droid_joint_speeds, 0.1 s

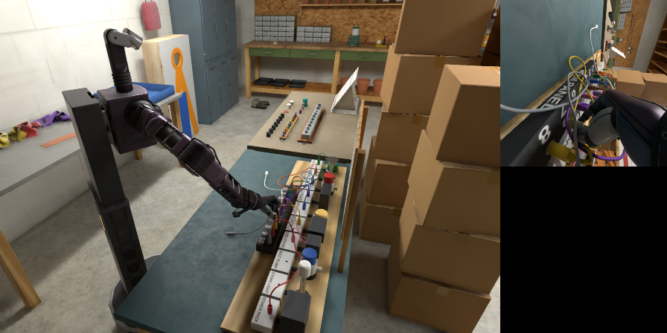R joints 56 86 -111 95 -51 -29 86, 406 -499 70, 43 -61 -67, 82 58 0, 4, tips 13 27 105, 13 50 106, 6 36 63, -8 34 55, -18 32 50. Torso joints 741. Base. Camera -213 -1215 838, 49 72 -50, 82 -57 -2

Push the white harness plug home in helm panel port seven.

[0.00, 0.00, 0.00, 0.00, 0.00, 0.00, 0.00, 1.00, 0.005, 0.041, -0.015, 0.009, -0.044, -0.016, 0.000, 0.000, -0.010, 0.000, 0.000, -0.010, 0.005, -0.004, -0.010, 0.000, 0.000, 0.000, 0.00]
